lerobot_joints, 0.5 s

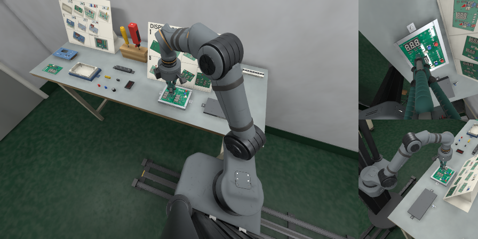R joints -10 -49 35 78 -23 80 -69, 432 387 61, 0 0 -100, 97 26 0, 4. Torso joints 620. Base. Camera 0 190 635, 44 16 -88, 33 -94 0
{"j1.pos": -9.7, "j2.pos": -49.2, "j3.pos": 34.8, "j4.pos": 77.8, "j5.pos": -22.6, "j6.pos": 79.7, "j7.pos": -68.7, "grip.pos": 3, "t1.pos": 620.4, "forward.pos": 0.0, "left.pos": 0.0, "turn_left.pos": 0.0}

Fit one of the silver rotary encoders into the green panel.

{"j1.pos": -9.3, "j2.pos": -49.6, "j3.pos": 35.1, "j4.pos": 78.4, "j5.pos": -22.2, "j6.pos": 78.6, "j7.pos": -68.2, "grip.pos": 0, "t1.pos": 620.4, "forward.pos": 0.0, "left.pos": 0.1, "turn_left.pos": 0.0}
